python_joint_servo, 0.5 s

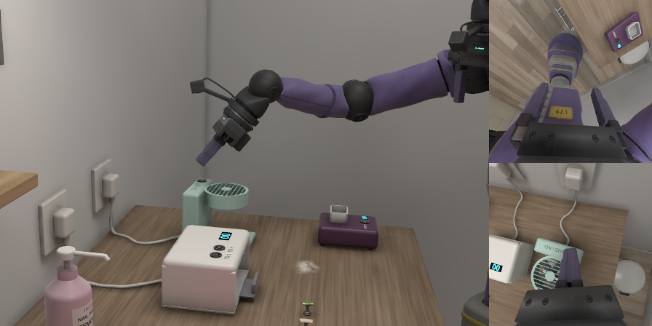R joints 61 45 -31 62 36 -68 26, 531 -400 906, 58 -28 -77, -43 -90 0, 0. L joints 114 8 -70 113 116 -103 111, 225 -37 1053, 0 0 -100, 0 -100 0, 68. Torso joints 310. Camera 1121 521 1197, -58 -77 -26, -81 59 3
right.servo_j([1.067, 0.793, -0.535, 1.085, 0.623, -1.179, 0.452])
right.gripper.move(0.000)
left.servo_j([1.996, 0.145, -1.222, 1.977, 2.019, -1.790, 1.938])
left.gripper.move(0.068)
torso.move(0.310)

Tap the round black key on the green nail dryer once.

right.servo_j([1.040, 0.781, -0.537, 1.073, 0.606, -1.148, 0.472])
